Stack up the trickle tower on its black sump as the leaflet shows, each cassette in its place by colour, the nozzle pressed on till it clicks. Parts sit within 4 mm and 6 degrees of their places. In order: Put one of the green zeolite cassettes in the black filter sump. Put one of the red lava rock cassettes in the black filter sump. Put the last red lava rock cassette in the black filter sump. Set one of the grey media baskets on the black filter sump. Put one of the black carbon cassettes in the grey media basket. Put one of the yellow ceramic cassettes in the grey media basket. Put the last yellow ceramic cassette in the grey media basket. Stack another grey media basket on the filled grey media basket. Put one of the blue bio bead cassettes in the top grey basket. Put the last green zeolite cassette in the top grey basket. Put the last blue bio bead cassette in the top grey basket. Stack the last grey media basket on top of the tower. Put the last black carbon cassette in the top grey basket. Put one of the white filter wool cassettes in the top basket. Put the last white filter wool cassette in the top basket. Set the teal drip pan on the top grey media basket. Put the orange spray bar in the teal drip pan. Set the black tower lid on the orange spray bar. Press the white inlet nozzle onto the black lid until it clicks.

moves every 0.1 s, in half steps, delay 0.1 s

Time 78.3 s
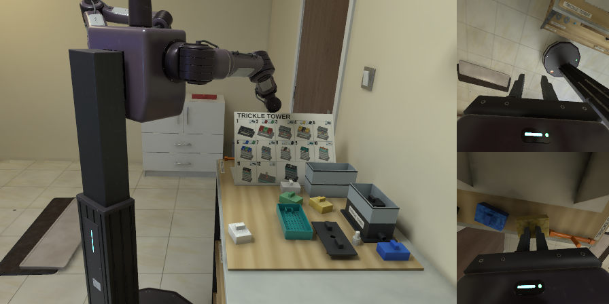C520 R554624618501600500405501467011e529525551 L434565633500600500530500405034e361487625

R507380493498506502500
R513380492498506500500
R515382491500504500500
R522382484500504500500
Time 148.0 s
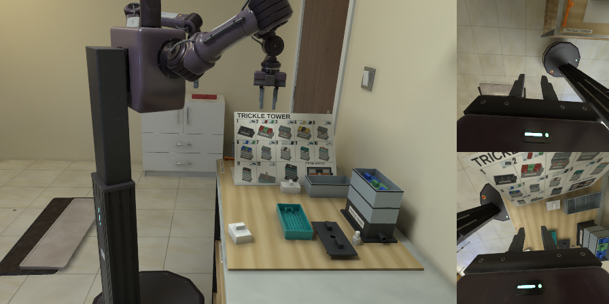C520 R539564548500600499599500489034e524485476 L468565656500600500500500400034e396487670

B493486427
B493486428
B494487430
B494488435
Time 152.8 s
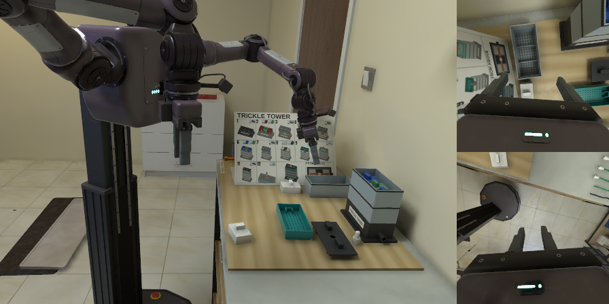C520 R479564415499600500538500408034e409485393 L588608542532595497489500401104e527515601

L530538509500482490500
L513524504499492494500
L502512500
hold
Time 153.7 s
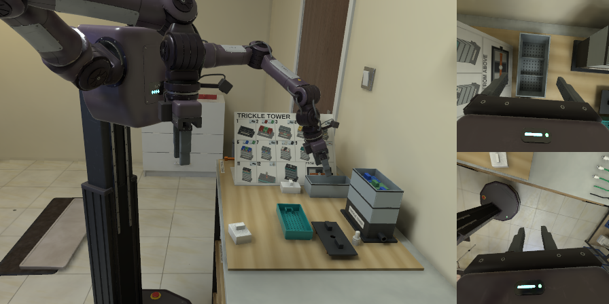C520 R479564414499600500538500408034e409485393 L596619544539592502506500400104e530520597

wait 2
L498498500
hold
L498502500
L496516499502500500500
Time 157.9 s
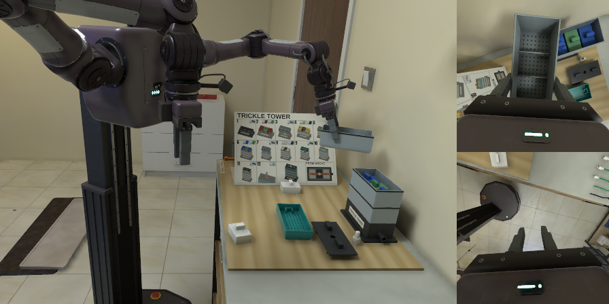C520 R479564414499600500538500408034e409485393 L599581530536592485462500408081e528511598

L510506437500558500500
L509510434500560498500
L509512434500560498500
L507512436500560500500
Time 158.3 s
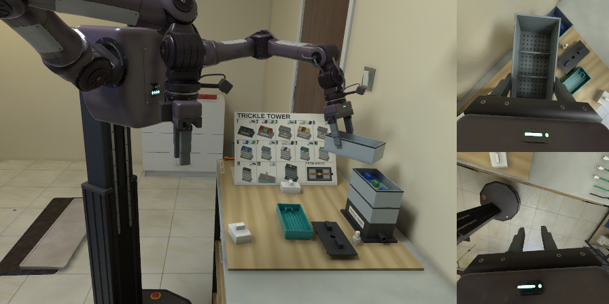C520 R479564414499600500538500408034e409485393 L602583515526592471425500434081e533511591

L508512438498560500500e526494427
L506512440498560498500e523494421
L505508446500552498500e519496420
L503508459500540498500
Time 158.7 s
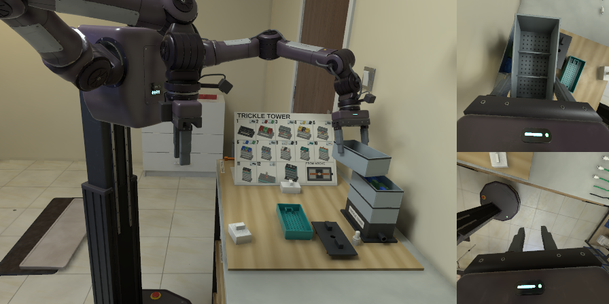C520 R479565414499600500538500408034e409485393 L604586501509592462403500475081e538510576

L503506471500528498500
L501504480500518500500
L500500488500508500500
L497500494
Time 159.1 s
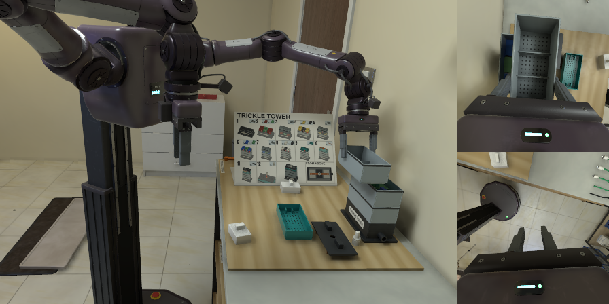C520 R479565414499600500538500408034e409485393 L606588494502592461400500494081e540510564

hold
hold
L498498502
hold
L496498501500502500500
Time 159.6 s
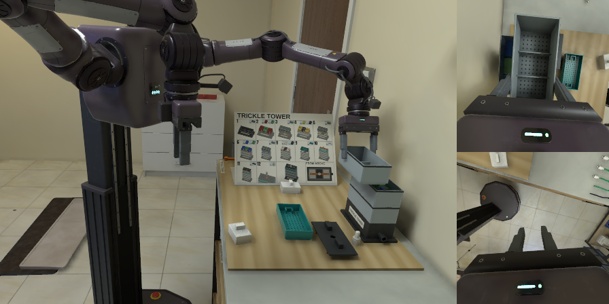C520 R479564414499600500538500408034e409485393 L606588494502592461400500494081e540510563

hold
L496496503
L507498503498500500500
L525502504497500505500
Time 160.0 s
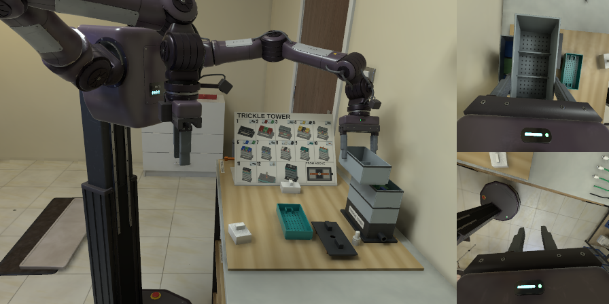C520 R479565414499600500538500408034e409485393 L606588494502592461400500495081e540510562

L539506503495500507500
L547506502493498507500e494544395
L545502500495500505500e489552400
L535496500496500503500e489550435
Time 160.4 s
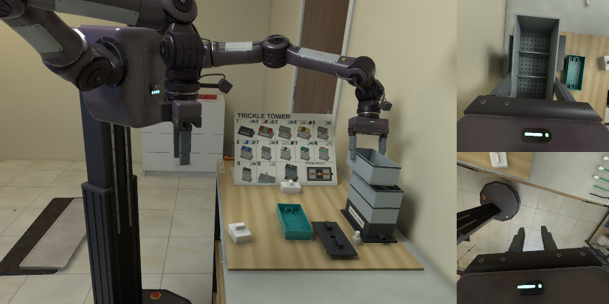C520 R479564414499600500538500408034e409485393 L614590495497591458400494495081e540515547

L517498503498500502500e495538472
L501512506498500500500e499526494
L495514509e502520498
L498508511e500518498
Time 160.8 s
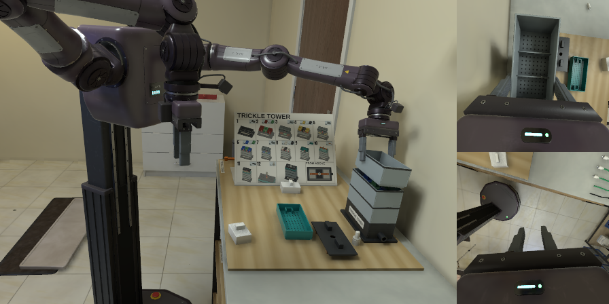C520 R479564414499600500538500408034e408485393 L620591494495590457400492496081e539522539

L499504508501500496500e502506500
L496506503504500487500e501490504
L490506502506498487500
L486504502505498493500
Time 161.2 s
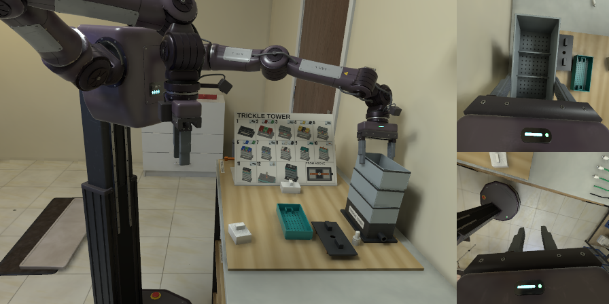C520 R479564414499600500538500408034e409485393 L621593495499591458400497495081e539522540

L489506506504500497500
L493504505504500499500
L493504505
hold
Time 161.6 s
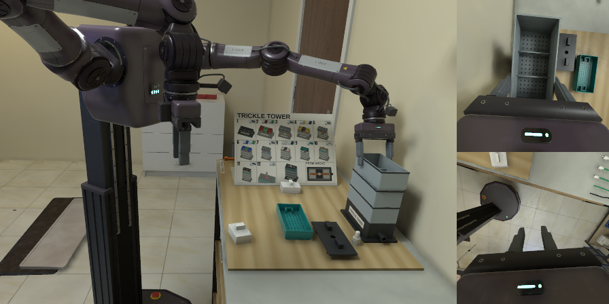C520 R479564414499600500538500408034e409485393 L620593495502591459400500495081e540519543

hold
L491488506
L485474505
L472474501502500500500
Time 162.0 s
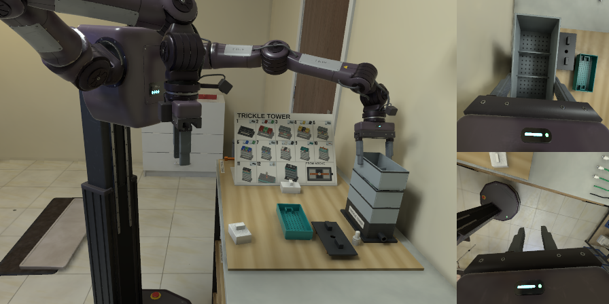C520 R479565414499600500538500408034e409485393 L619592495502592460400500495081e540518544

L458484501502500500500
L450490503502500502500
L450494503
L458496501
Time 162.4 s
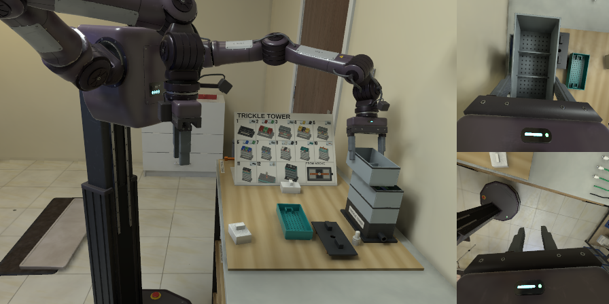C520 R479564414499600500538500408034e408485393 L611589494502593462400500494081e541512554

L465498500500500500500
L480498499
L490498500
hold
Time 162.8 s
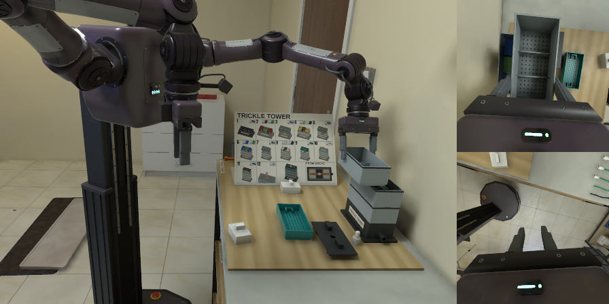C520 R479564414499600500538500408034e409485393 L605589494502593463400500494081e540511562

hold
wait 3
L496498503
L500498502
L517500503499502504500
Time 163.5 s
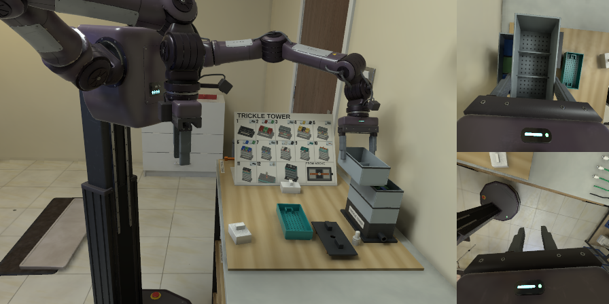C520 R479564414499600500538500408034e409485393 L605589494502593463400500494081e540511563

L533502504497502507500
L545504504495500507500
L549502504493498507500e490550392
L543494501494500503500e488556419
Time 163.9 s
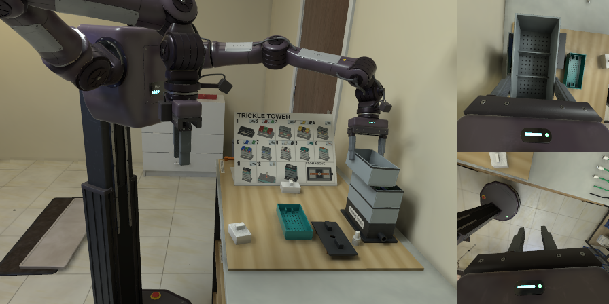C520 R479564414499600500538500408034e409485393 L614590495497591460400494495081e541514549

L527494504496500503500e491552459
L509506507e496536489
L497516509498500500500e503518504
L495512509e501512506
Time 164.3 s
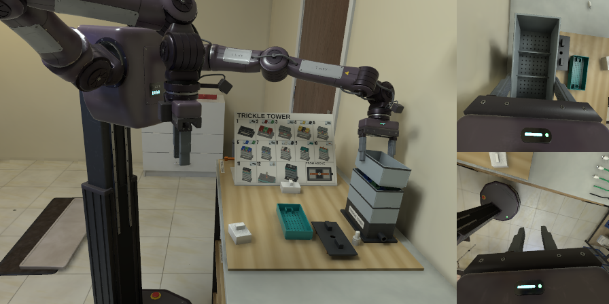C520 R479564414499600500538500408034e408485393 L620591495494591458400492496081e539523538

L497504509500500498500e503506504
L497504507503498491500
L494506503506500485500
L488506502506500489500
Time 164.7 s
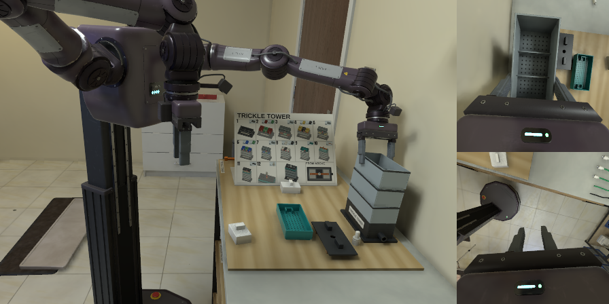C520 R479565414499600500538500408034e409485393 L621593496498591459400496495081e539522540

L486506500505500495500
L490504502502500498500
hold
hold
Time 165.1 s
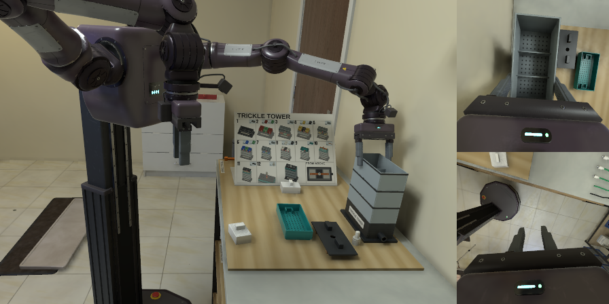C520 R479565414499600500538500408034e409485393 L620594496502592462400500495081e540517544

hold
L494502503500500500513
hold
hold
hold
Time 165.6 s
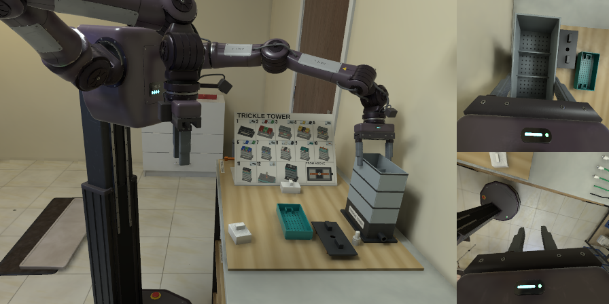C520 R479564414499600500538500408034e409485393 L620594496502592462400500495081e540517544

L494500501
hold
L494482503
L494460503
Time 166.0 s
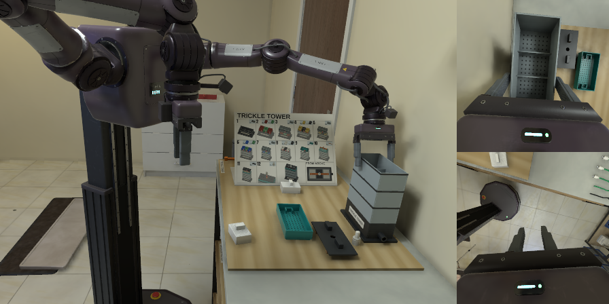C520 R479565414499600500538500408034e409485393 L620594495502592462400500495094e540517544

L494444511
L492442524500496500500
L493448552498488500500
L492456585498480500500
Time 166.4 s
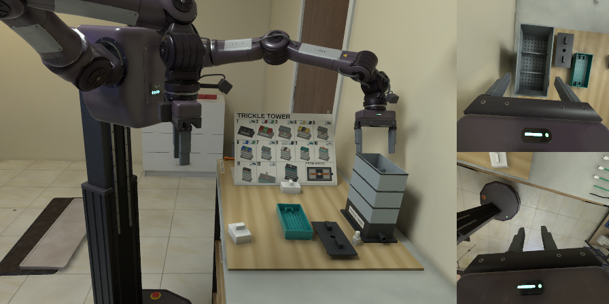C520 R479565414499600500538500408034e409485393 L619583499503592462400501493094e540510547

L492462609500474502500
L492468619500472502500
L490472619498472500500
L490472617498472500500
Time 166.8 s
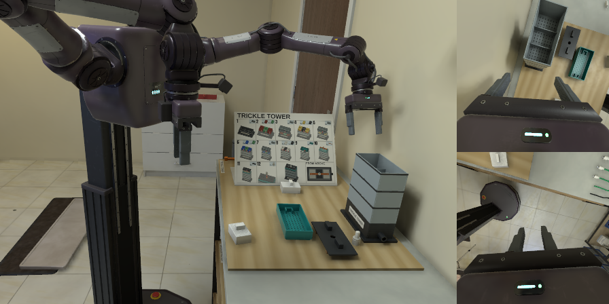C520 R479564415499600500538500408034e409485393 L618575523511592463404500472094e538503570

L492470617500472500500
L492470617500472500500
L492470617500472500500
L492470619500472500500
